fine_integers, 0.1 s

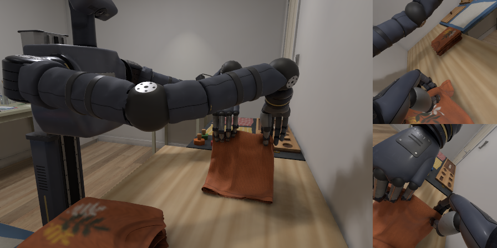R 628 25 147, 0 0 -100, 1 100 0, 2, tips 16 44 122, 20 62 126, 4 60 125, -13 54 122, -27 56 110. L 491 32 147, 0 0 -100, 0 100 0, 2, tips 15 -42 123, 20 -59 125, 4 -59 125, -13 -54 123, -28 -54 109. Base. Camera 593 -666 355, -28 93 -24, 96 29 1
62844,2486,14697,100,31390,-10,227,1609,4355,12173,2012,6167,12570,401,5997,12519,-1284,5432,12181,-2728,5619,10961,49083,3187,14670,73,31399,26,197,1524,-4161,12251,1955,-5864,12536,363,-5852,12546,-1255,-5444,12260,-2755,-5379,10935,0,0,0

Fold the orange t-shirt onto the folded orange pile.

62866,2489,17277,103,31384,-15,0,1906,6875,10850,1978,4085,11756,451,5028,12101,-1285,5425,12183,-2723,5614,10962,49104,3191,17253,72,31400,23,0,1937,-7000,10782,1946,-3965,11703,436,-4814,12081,-1249,-5235,12176,-2750,-5369,10934,4,0,0
